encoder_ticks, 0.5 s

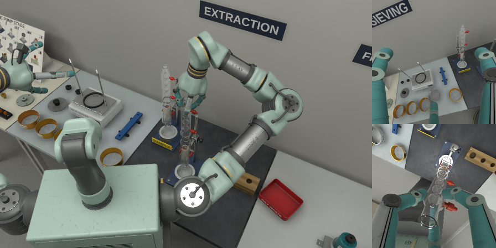R joints 110 54 -74 114 -107 129 -28, 389 -231 460, 0 19 -98, -65 -75 -15, 30, tips 0 -22 146, 20 12 146, -20 12 146. L joints 92 56 -34 132 -124 101 -67, 442 181 596, 73 -52 -45, -49 -85 18, 142, tips 0 82 147, 71 -41 147, -71 -41 147. Torso joints 438. Base. Camera -303 -166 1177, 65 -6 -76, -8 -100 1
3298,2665,1206,3349,829,3520,1730,30,0,-22,146,20,12,146,-20,12,146,3096,2687,1657,3553,632,3202,1285,142,0,82,147,71,-41,147,-71,-41,147,438,0,0,2048

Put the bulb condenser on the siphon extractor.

3243,2685,1215,3389,823,3470,1768,15,0,-8,140,3,2,138,-2,0,137,3096,2687,1658,3553,632,3202,1285,142,0,82,147,71,-41,147,-71,-41,147,438,0,0,2048
